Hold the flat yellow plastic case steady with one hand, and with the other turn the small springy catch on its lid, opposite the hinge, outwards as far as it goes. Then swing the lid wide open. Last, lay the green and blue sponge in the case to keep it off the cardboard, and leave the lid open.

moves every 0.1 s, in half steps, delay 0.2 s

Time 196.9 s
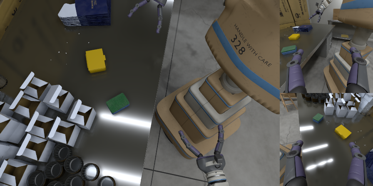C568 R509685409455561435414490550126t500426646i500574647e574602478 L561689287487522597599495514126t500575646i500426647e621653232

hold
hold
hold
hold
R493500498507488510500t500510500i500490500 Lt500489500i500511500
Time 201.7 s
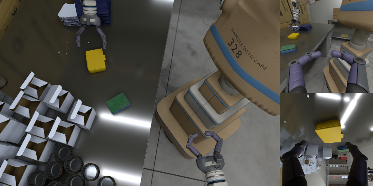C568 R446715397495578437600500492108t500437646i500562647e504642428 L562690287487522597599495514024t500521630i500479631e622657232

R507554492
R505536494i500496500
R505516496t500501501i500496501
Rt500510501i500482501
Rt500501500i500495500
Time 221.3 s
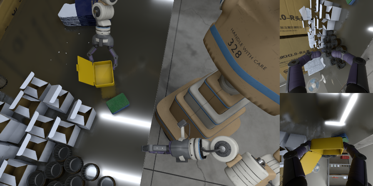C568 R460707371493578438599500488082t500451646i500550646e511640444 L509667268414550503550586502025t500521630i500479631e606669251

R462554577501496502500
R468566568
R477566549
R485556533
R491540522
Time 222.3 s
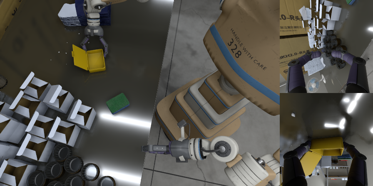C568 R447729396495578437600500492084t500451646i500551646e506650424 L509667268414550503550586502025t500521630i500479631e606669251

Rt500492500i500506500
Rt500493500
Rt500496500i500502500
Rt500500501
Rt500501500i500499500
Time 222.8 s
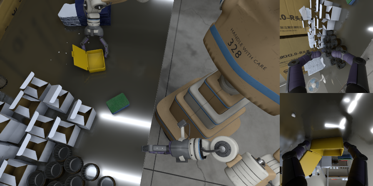C568 R447729396495578437600500492099t500442646i500558646e506650424 L509667268414550503550586502025t500521630i500479631e606669251

Rt500501500
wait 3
R503484518
R502470536
R511442542
R527418530
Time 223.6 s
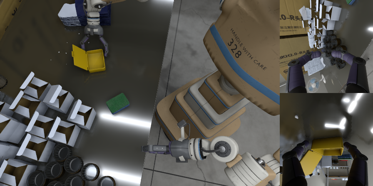C568 R446726401495578437600500492098t500443646i500557646e506649426 L509667268414550503550586502025t500521630i500479631e606669251

R543402511499504498500
R553402491500506497500e548454616
R554416465505512496500
R549434439506520498500t500502500i500497500
R544452415506528498500t500504500i500494500
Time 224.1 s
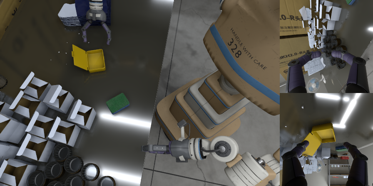C568 R454707401492579439599499486098t500443646i500557646e514637450 L509667268414550503550586502025t500521630i500479631e607669251

R545466402505532496500t500504500
R545478395503534498500t500503500i500495500
R543484394503534498500t500502500
R543492394503536498500t500502500
R543498394502536499500t500499500i500498500
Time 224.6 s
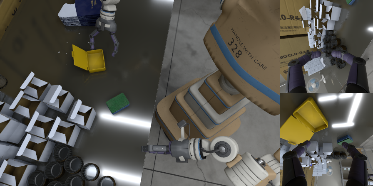C568 R465699377477582447591499459087t500447646i500551646e517636454 L509667268414550503550586502025t500521630i500479631e607669252

R542506395502536499500t500504500i500491500
R542512395500536500500t500501500i500498500e453528403
R541518398501536502500t500502500i500502500e456526386
R543522396501536502500e461524370
R540524406500532503500i500503500e474514367
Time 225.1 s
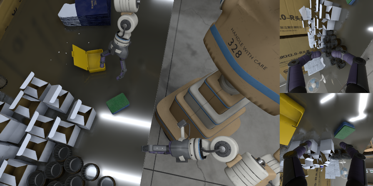C568 R475702350463583458574499433081t500449646i500547646e506643433 L509667268414550503550586502025t500521630i500479631e606669252

R534522415498530501500e483500376
R527518433498524501500e493488393
R522514449498520501500e499484414
R515508469500512503500e501488444
R509502488
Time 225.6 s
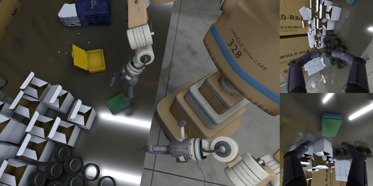C568 R482708331453582468556500417084t500449646i500550646e502643404 L509667268414550503550586502025t500521630i500479631e606669252

R504498499
hold
hold
hold
R497522500502502499500t500501500i500499500
R493550498
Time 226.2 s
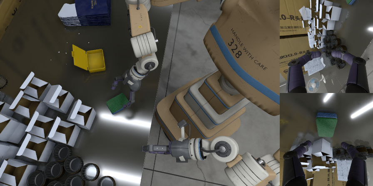C568 R483709329451582469554500416084t500449646i500550646e503642401 L509667268414550503550586502025t500521630i500479631e606669252

R493566498
R493562498t500505500i500495500
R494550499i500495500
R497536500497500500500i500495500
R500516500t500502500
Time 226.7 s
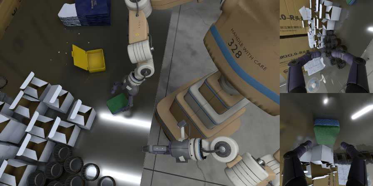C568 R481722328452582470553501415078t500452646i500547646e505650401 L509667268414550503550586502025t500521630i500479631e606669252

R503504500
Rt500499500i500496500
Rt500505500i500488499
Ri500495500
Ri500497500
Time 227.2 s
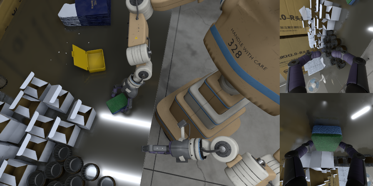C568 R480726328452582469553499415071t500455646i500542646e505652402 L509667268414550503550586502025t500521630i500479631e606669252

Rt500501500i500499500
Rt500505499i500490499
Rt500511499i500483497
Rt500514498i500479496
Rt500511499i500486498
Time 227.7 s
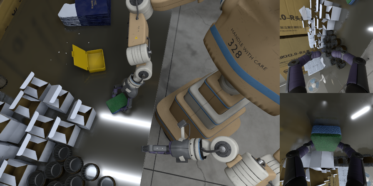C568 R480726328452582469554499416056t500461646i500534646e505652402 L509667268414550503550586502025t500521630i500479631e606669252

Rt500507499i500491499
Rt500505500i500495500
Rt500504500i500496500
Rt500503500i500497500
Rt500502500i500497500
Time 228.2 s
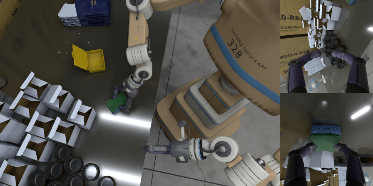C568 R480726328452582469554499416042t500467646i500526646e505652402 L509667268414550503550586502025t500521630i500479631e606669252

Ri500498500
R503496498t500502500
Rt500502500
Ri500497500
hold
Ri500497499
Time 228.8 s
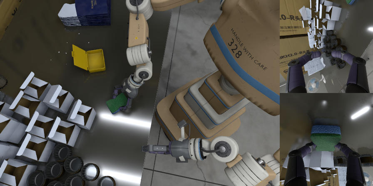C568 R480726328452582469554499416047t500466646i500529647e505652402 L509667268414550503550586502025t500521630i500479631e606669252

R501486502i500497499
R501464502t500502499
R499436508502496499500
R491414522502488499500
R482418540503478498500
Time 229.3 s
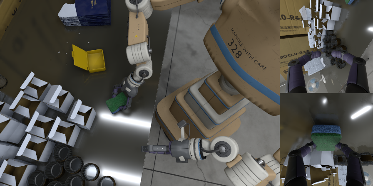C568 R480719328453582469554499416049t500465646i500531647e504649403 L509667268414550503550586502025t500521630i500479631e606669252

R474436556505470496500t500503500
R469456565506464495500
R464468569505460496500
R464476569505460496500
R467482569503460498500e515476571
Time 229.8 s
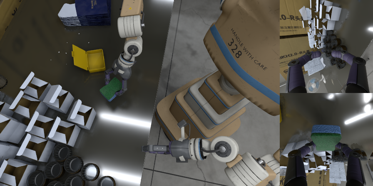C568 R473705342464585461575501433049t500465646i500531647e503639422 L509667268414550503550586502025t500521630i500479631e606669252

R467486566502460499500
R465490568500460497500
R465494568499460498500
R469498565497460500500
R470504567498460501500
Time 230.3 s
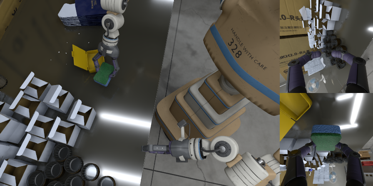C568 R464703359482586452593499463049t500465646i500531647e507635437 L509667268414550503550586502025t500521630i500479631e606669252

R468508568498460501500
R467512566496460501500
R469514565496460501500
R472514560496464501500
R476514555496468501500
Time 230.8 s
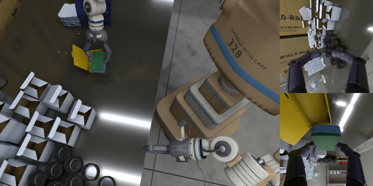C568 R456706376500584446600498497049t500465646i500531647e506634435 L509667268414550503550586502025t500521630i500479631e606669252

R478510544495476504500
R479500533496484505500
R491496522498488504500
R501496512e499514476
R505498504500498500500e497510485
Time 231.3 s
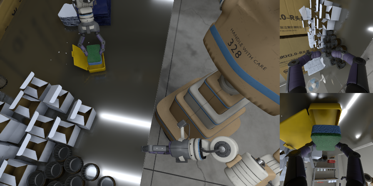C568 R450708386510582443598501518049t500465646i500531647e502635417 L509667268414550503550586502025t500521630i500479631e606669252

R507498500
hold
hold
hold
hold
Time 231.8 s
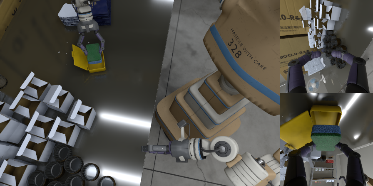C568 R450709386510582444598500519049t500465646i500531647e502635416 L509667268414550503550586502025t500521630i500479631e606669252

hold
R509494498
hold
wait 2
R507518502
R507540502
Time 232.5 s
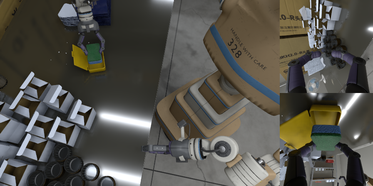C568 R450708386510582443598500519049t500465646i500531647e502635416 L509667268414550503550586502025t500521630i500479631e606669252

R507552502
R506550501500500500500
R506540501
R504524499
R504508499t500500499i500500499
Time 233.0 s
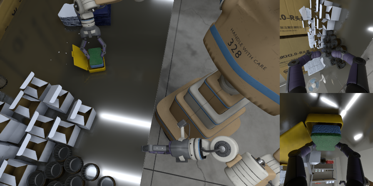C568 R450721387511582444598500519049t500465646i500531647e503644415 L509667268414550503550586502025t500521630i500479631e606669252

R507498500t500495500i500507500
Rt500492500i500511500
R507492500i500511500
R507492500t500493500i500511500
R507492500i500510500
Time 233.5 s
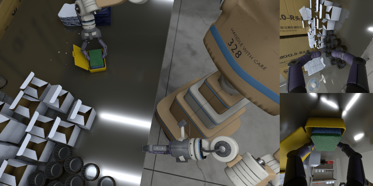C568 R450722387511582444598500519060t500460646i500537647e503645415 L509667268414550503550586502025t500521630i500479631e606669252

R507492500t500498500i500503500
Rt500501500i500499500
hold
hold
R507470502
R507442510e495464506
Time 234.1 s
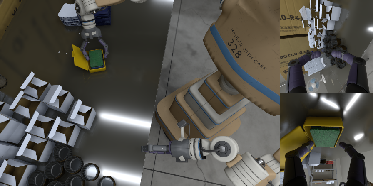C568 R451721387511582444598500519071t500456646i500544647e503644415 L509667268414550503550586502025t500521630i500479631e606669252

R510418527
R516408543
R520412555
R521420556
R519436546
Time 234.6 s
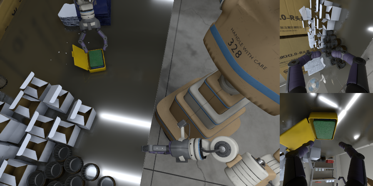C568 R452705394510582443598501518070t500457646i500543647e502631423 L509667268414550503550586502025t500521630i500479631e607669252

R516450535
R511470519
hold
hold
hold
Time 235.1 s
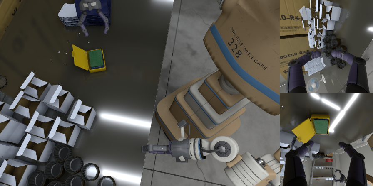C568 R454693403510582443598500518070t500457646i500543647e504624428 L509667268414550503550586502025t500521630i500479631e607669252

hold
hold
hold
hold
hold
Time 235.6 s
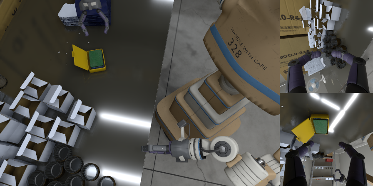C568 R454694403511582444598500519070t500457646i500543647e504624428 L509667268414550503550586502025t500521630i500479631e607669252

hold
hold
hold
hold
hold
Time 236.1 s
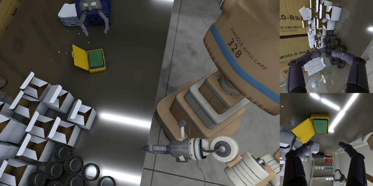C568 R454694403511582444598500519070t500457646i500543647e504624428 L509667268414550503550586502025t500521630i500479631e607669252

done
